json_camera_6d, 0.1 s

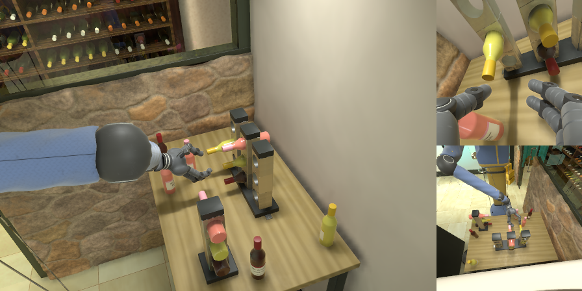R -65 70 1352, 69 6 72, 30 88 -37, 60, tips 0 -42 177, 15 41 178, -15 41 178. Base. Camera 1010, -8 -79 -61
{"arm": {"position": [-0.065, 0.070, 1.352], "rotation": [0.659, -0.473, -0.585, 0.304, 0.879, -0.368], "gripper": 0.060, "thumb": [0.000, -0.042, 0.177], "index": [0.015, 0.041, 0.178], "middle": [-0.015, 0.041, 0.178]}, "base": [0.000, 0.000, 0.000]}

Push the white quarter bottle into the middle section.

{"arm": {"position": [-0.054, 0.067, 1.353], "rotation": [0.659, -0.473, -0.585, 0.304, 0.879, -0.368], "gripper": 0.061, "thumb": [0.000, -0.042, 0.177], "index": [0.015, 0.041, 0.178], "middle": [-0.015, 0.041, 0.178]}, "base": [0.000, 0.000, 0.000]}
